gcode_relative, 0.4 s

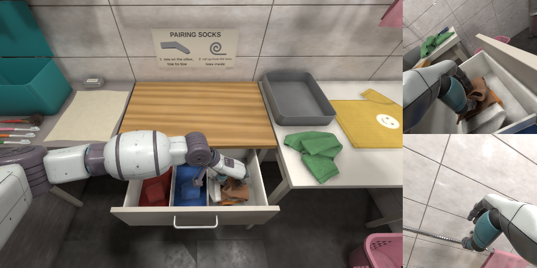R 837 -451 1426, 52 10 -85, 85 -16 50, 52, tips 22 22 153, 30 94 155, 6 94 154. L 495 -118 721, 0 -9 -100, 0 100 -9, 27, tips 21 -34 153, 30 -82 154, 6 -82 155. Base. Head 0 52. Camera 205 0 1403, 62 0 -79, 0 -100 0

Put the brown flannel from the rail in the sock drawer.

T1 G91 G1 X0.0 Y0.0 Z0.0 A0.0 B0.0 C0.0 S52.6
T2 G91 G1 X-0.1 Y0.5 Z5.9 A0.0 B0.0 C0.0 S26.5
